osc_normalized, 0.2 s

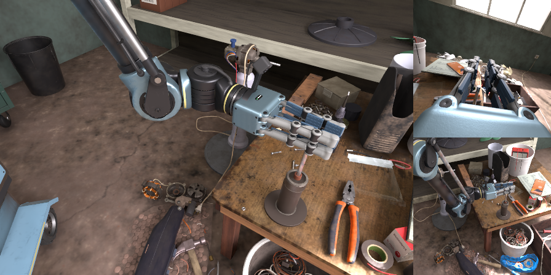R 25 -918 233, -76 -65 -1, -65 76 0, 21. Camera -251 -660 530, 72 -15 -68, -20 -98 0

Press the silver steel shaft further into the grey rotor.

[0.002, -0.005, 0.000, 0.000, 0.000, 0.000, 0.63]
